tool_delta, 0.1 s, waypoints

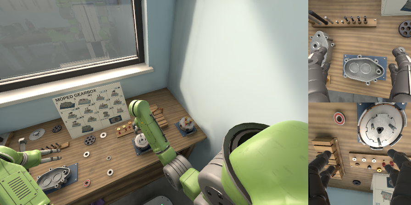R -60 651 419, 3 97 25, -90 14 -42, 114, tips 18 -65 147, 18 64 147, -18 64 147, -18 -65 147. L -554 609 197, -29 91 30, 89 15 43, 126, tips 18 74 147, 18 -74 147, -18 -74 147, -18 74 147. Base. Camera 774, 0 72 70, 100 0 0

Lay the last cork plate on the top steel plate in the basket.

R475466512513494496501t500501500i500500500m500500500r500499500 L500499500 B501500500
